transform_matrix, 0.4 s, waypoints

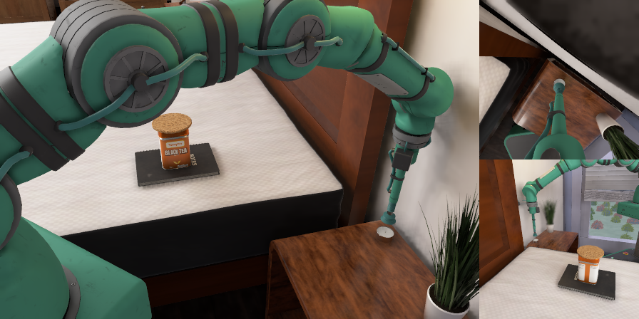R 714 -318 52, 0 0 -100, 0 -100 0, 40. Camera -56 -382 674, 72 42 -55, 51 -86 0
matrix: 1.000 -0.001 0.000 0.714 -0.001 -1.000 -0.001 -0.318 0.000 0.001 -1.000 0.052; gripper: 0.040

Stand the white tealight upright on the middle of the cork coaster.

matrix: 1.000 -0.001 -0.003 0.715 -0.001 -1.000 0.001 -0.318 -0.003 -0.001 -1.000 0.018
